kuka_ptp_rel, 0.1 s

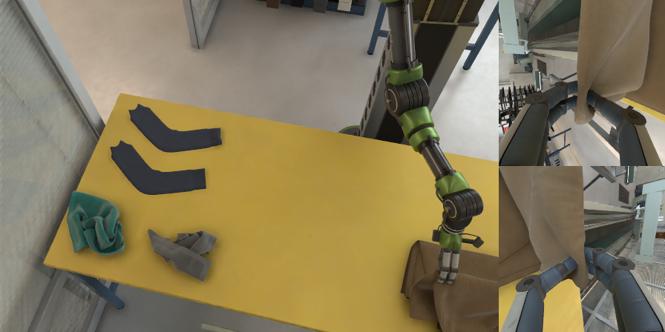R joints -24 30 61 -4 -77 27, 739 8 982, 81 -1 -59, 58 -7 81, 2, tips 0 -13 143, 12 5 147, -12 7 147. L joints 2 26 67 6 -80 -13, 763 203 981, 79 -19 -58, -58 7 -81, 3, tips 0 11 143, 12 -9 147, -12 -9 146. Torso joints 767. Base. Camera 1150 -453 2328, -47 -8 -88, -11 99 -3

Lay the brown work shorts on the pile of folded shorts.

R: PTP_REL {A1 -0.12, A2 -0.44, A3 0.41, A4 0.31, A5 -0.41, A6 0.13}
R: GRIP(0.0)
L: PTP_REL {A1 0.11, A2 -0.54, A3 0.34, A4 0.03, A5 0.19, A6 -0.14}
L: GRIP(0.5)
